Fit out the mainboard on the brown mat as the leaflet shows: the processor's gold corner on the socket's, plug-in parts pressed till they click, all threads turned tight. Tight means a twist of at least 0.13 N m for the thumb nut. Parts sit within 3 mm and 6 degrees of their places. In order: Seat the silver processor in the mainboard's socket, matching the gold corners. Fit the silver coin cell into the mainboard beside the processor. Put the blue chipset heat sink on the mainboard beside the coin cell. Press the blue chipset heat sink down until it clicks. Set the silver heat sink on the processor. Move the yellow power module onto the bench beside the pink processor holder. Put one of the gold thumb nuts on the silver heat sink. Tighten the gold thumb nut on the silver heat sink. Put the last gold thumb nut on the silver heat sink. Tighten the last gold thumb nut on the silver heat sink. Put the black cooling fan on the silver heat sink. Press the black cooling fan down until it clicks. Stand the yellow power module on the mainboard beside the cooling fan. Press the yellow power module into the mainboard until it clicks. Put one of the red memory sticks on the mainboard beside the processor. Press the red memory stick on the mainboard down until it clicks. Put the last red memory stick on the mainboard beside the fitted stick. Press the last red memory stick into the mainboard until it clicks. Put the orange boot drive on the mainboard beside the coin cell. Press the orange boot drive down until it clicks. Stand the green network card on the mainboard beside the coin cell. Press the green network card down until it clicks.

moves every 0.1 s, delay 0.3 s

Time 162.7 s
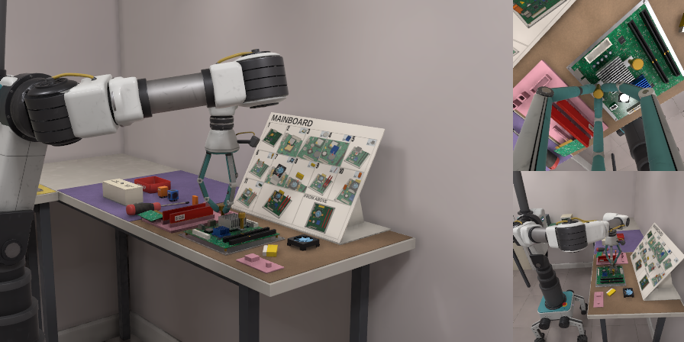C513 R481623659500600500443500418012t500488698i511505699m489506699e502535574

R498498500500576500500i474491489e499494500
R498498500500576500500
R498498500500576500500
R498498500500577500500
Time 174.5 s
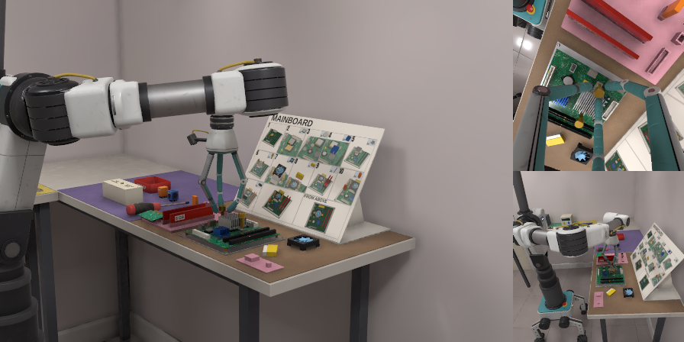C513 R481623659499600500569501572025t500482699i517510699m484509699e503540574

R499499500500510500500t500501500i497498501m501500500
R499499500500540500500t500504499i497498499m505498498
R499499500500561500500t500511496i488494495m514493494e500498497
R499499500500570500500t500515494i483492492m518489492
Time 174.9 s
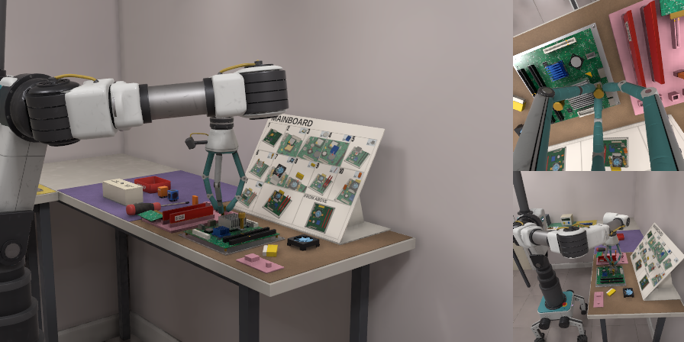C513 R480623659500600500513500599016t500487700i513507699m486507700e503541574

R498498500500574499500m517488493
R498498500500576499500t500513495m516488493e500497498
R499498500500576500500t500512496m515487493
R499498500500577500500i483494493e500496497
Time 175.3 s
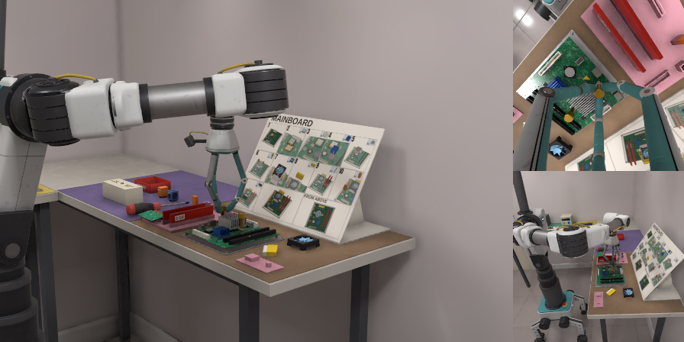C513 R481623659499600500561501580013t500489699i512506699m489508699e503540574

R499498500500577500500
R499498499500577500500t500513495i481493493m516486493
R499498499500576500500t500515494i479492491m519485491e499495500
R499498499500576500500t500517493i477491490m521484490
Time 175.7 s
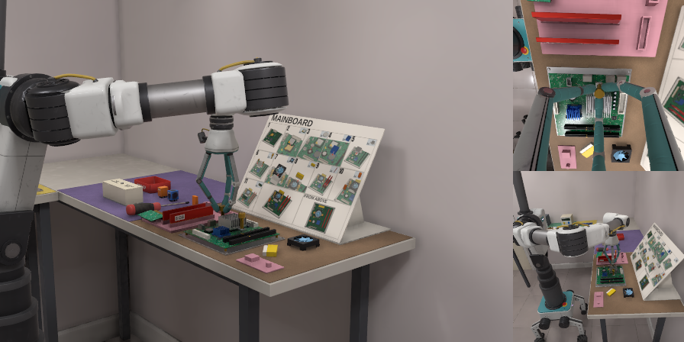C513 R480623659499600500599501510013t500489699i512506699m489507699e503539574

R499498499500576500500t500519493i475491490m522483490
R498498499500577500500
R498498499499577500500t500518493e499494501
R498498499499577500500
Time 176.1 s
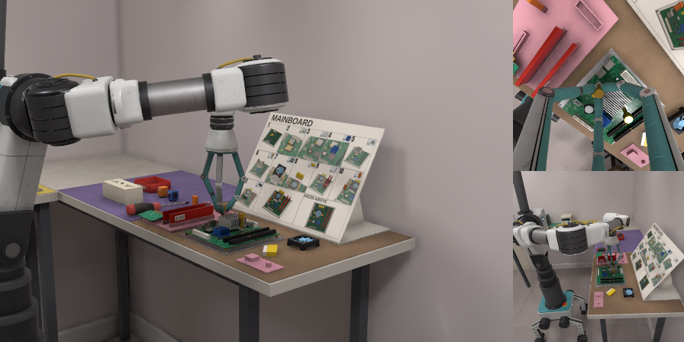C513 R481623659500600501575501433012t500489699i512505699m489507699e503538574

R498498499499576500500
R497498499500576500500
R497498499500576500500
R497498499500577500500e499495501
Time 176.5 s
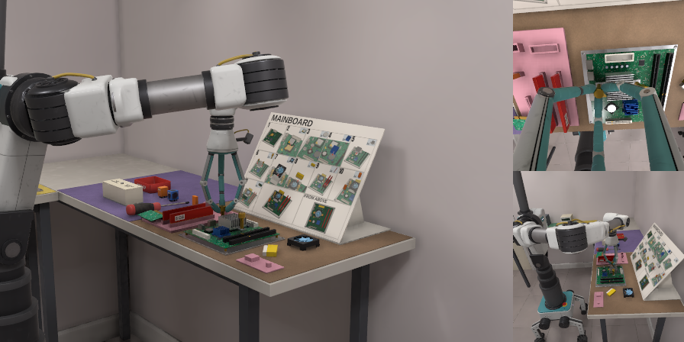C513 R481623659500600500501500400012t500489699i511505699m489506699e502536574

R497498499500577500500
R497498500499576500500
R497498500499576500500
R497498500499576500500e499495502
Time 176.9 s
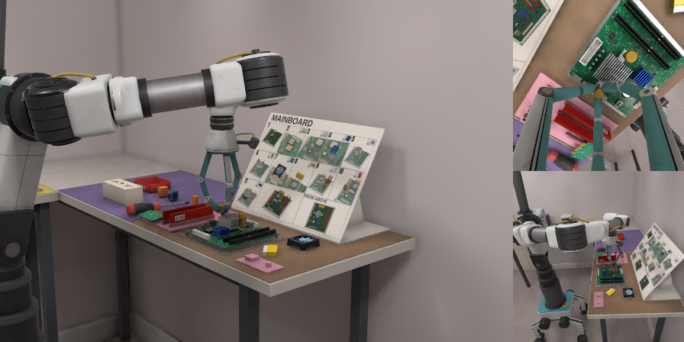C513 R481623659500600500427500432012t500488699i511506699m488506699e502535574

R497498500500577500500
R497498500500577500500t500514495i483493493m518488492e499493499
R498498500500577500500t500505499i494498498m506496498
R498498501500572500500t500499500i501500500m500501500
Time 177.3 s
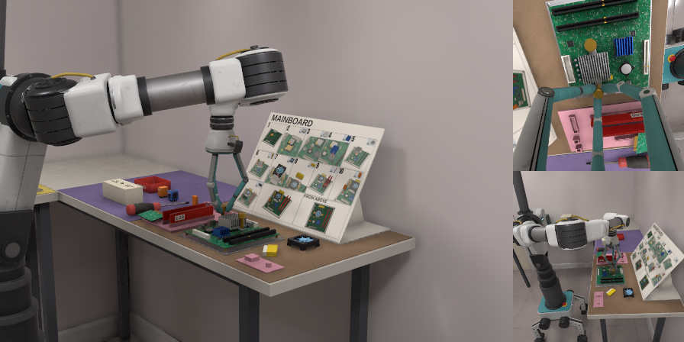C513 R481623659500600500400500507012t500488699i510506698m488505700e502533574

R498498501500553500500t500499500i501501500m499501500
R499498500500531500500t500499500i501501500m499501500
R499499500t500499500i502501500m498500500
R499499500t500497500i503502500m497501500
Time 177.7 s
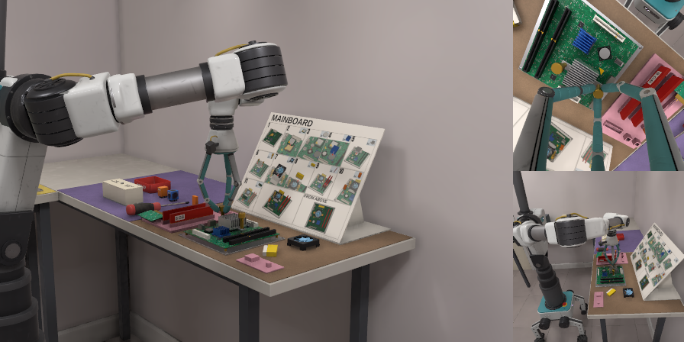C513 R481623659500600500438500578014t500487699i511506699m486506700e501531575

Rt500497499
Rm498502500
Rt500498500i501501500
Ri501501501m500501500
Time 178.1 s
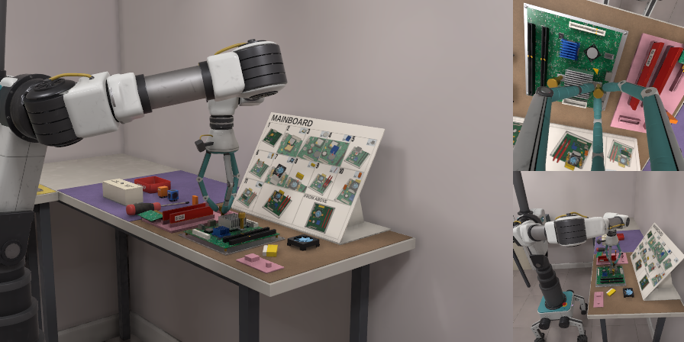C513 R481623659500600500461500592020t500485699i514508699m484507700e501530575

R499500500500496500500i501501501
R499500500500477500500i501500500e500501500
R499500500500455500500
R498499500500438500500
R498499500500429500500
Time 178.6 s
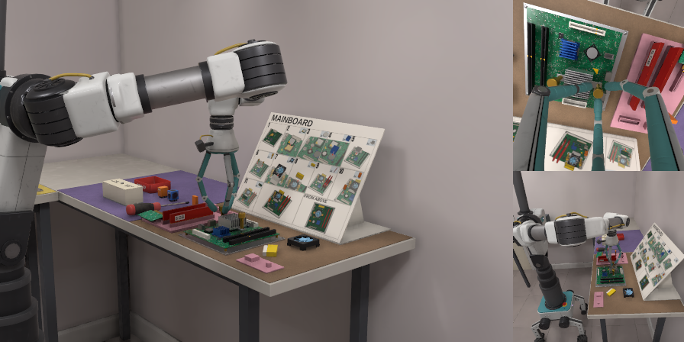C513 R481623659500600500459500591025t500481699i516510700m483509700e501530575

R499499500500426499500
R499499499500424499500e501505499
R499499500500424499500
R498499500500423500500
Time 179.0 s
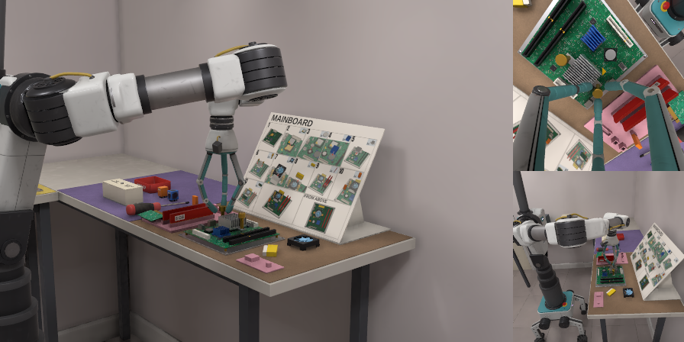C513 R480623659499600500412500548025t500481699i516509699m483509700e501532575

R499499500500424500500
R499499500500424500500e501506498
R499499500500424500500
R498499500500423500500
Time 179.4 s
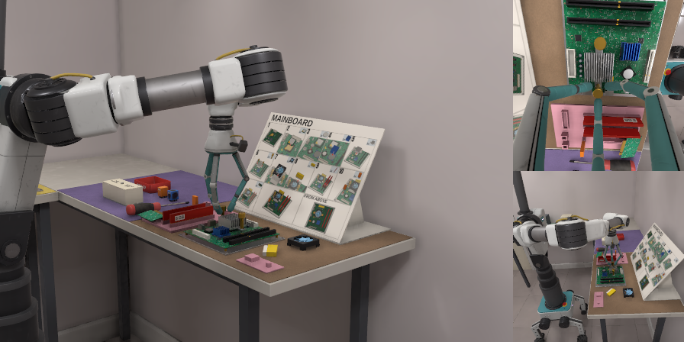C513 R480623659500600500405500468025t500481699i516509699m483509700e502533575

R498499500500423500500
R499499500501423500500e501506497
R499499500500424500500
R498499500500424500500
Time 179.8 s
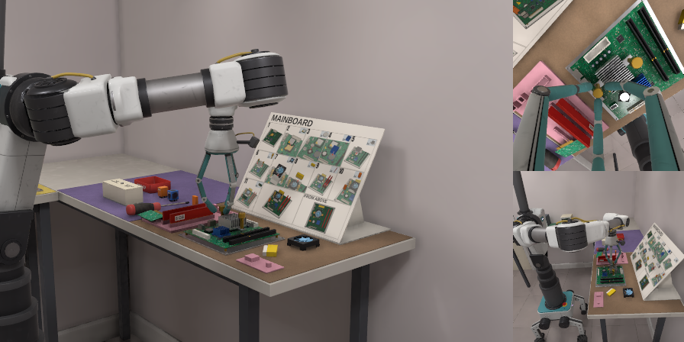C513 R481623659500600500459500409025t500481699i516509699m483509700e502535574

R498498500500424500500
R499498500500424500500e501504497
R499498500500424500500
R499499500500423500500
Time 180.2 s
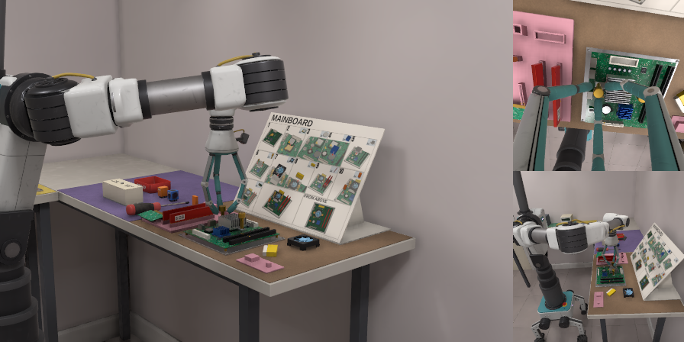C513 R480623659500600500540500408025t500481699i516509699m483509700e502537574

R499499500500423500500
R499499500500423500500e501505497
R499499500500424500500
R498499500500424500500
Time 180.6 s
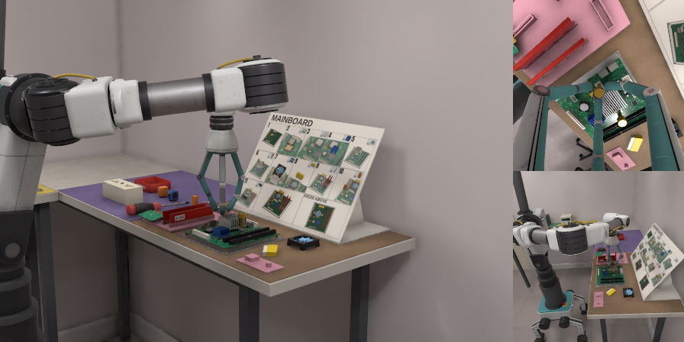C513 R481623659500600500594500467025t500481699i516509699m483509700e503538574

R498499500500424500500
R499499500500424500500t500502500i498499500m504499499e501505497
R499499500500424500500t500504500i496498500m506497499
R499499500500427500500
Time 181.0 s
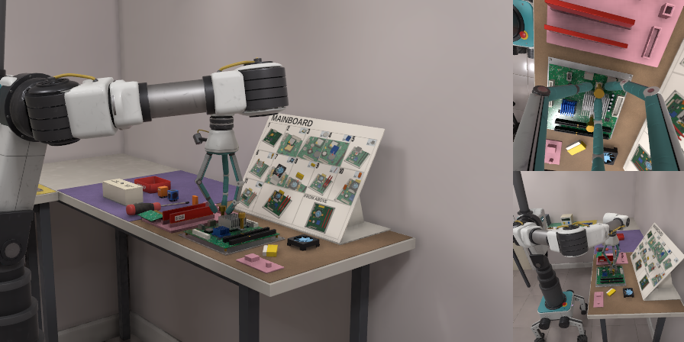C513 R481623659500600500588500547025t500481699i516509699m483509700e503540574

R498499500500447500500t500504500i496498500m504498500
R498499500500473500500t500504500i496498500m500501500e500500499
R498498500500510500500t500501500i498498499m503499499
R499498500500540500500t500506498i491494496m511494496
